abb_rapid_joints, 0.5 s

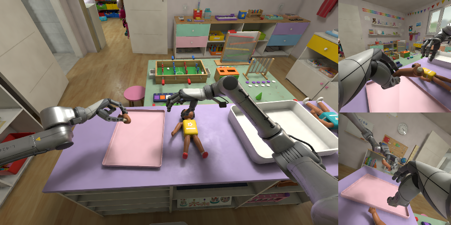R joints 36 36 -22 104 101 -68 -34, 588 -61 923, -12 53 -84, 16 84 51, 57, tips 13 14 134, 25 87 135, 7 88 135, -11 44 72. L joints 31 72 -55 123 43 -10 64, 579 181 919, 5 -69 -72, -89 30 -35, 14, tips 16 -36 133, 25 -67 135, 6 -66 135, -11 -47 60. Torso joints 690. Base. Head -3 46. Camera 136 -3 1390, 69 -4 -72, -5 -100 0
T_ROB_R: MoveAbsJ [35.6,35.6,-22.0,104.0,100.9,-67.8,-34.2], vmax, fine, tool0;
T_ROB_R: g_MoveTo 56.7;
T_ROB_R: Set_thumb [12.7,14.5,133.7];
T_ROB_R: Set_index [25.3,86.7,135.2];
T_ROB_R: Set_middle [6.5,88.0,135.4];
T_ROB_R: Set_ring [-11.1,43.6,71.5];
T_ROB_L: MoveAbsJ [30.8,72.3,-54.6,122.6,42.6,-9.7,63.7], vmax, fine, tool0;
T_ROB_L: g_MoveTo 14.1;
T_ROB_L: Set_thumb [16.3,-36.3,133.3];
T_ROB_L: Set_index [25.3,-67.3,134.9];
T_ROB_L: Set_middle [6.4,-65.9,135.1];
T_ROB_L: Set_ring [-10.7,-46.6,60.3];
Set_torso [690.1];
Set_base [0.0,0.0,0.0];
Set_head [-3.0,45.8];

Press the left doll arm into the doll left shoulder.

T_ROB_R: MoveAbsJ [29.8,21.7,-14.1,99.2,112.9,-57.8,-34.3], vmax, fine, tool0;
T_ROB_R: g_MoveTo 44.3;
T_ROB_R: Set_thumb [14.0,20.8,134.2];
T_ROB_R: Set_index [25.7,79.8,135.3];
T_ROB_R: Set_middle [6.5,79.7,135.2];
T_ROB_R: Set_ring [-10.1,43.6,71.5];
T_ROB_L: MoveAbsJ [17.9,57.8,-41.8,115.2,45.4,7.9,66.3], vmax, fine, tool0;
T_ROB_L: g_MoveTo 0.2;
T_ROB_L: Set_thumb [16.3,-49.1,129.1];
T_ROB_L: Set_index [24.1,-60.8,133.1];
T_ROB_L: Set_middle [6.5,-59.7,132.0];
T_ROB_L: Set_ring [-10.7,-46.7,60.3];
Set_base [0.1,0.0,0.0];
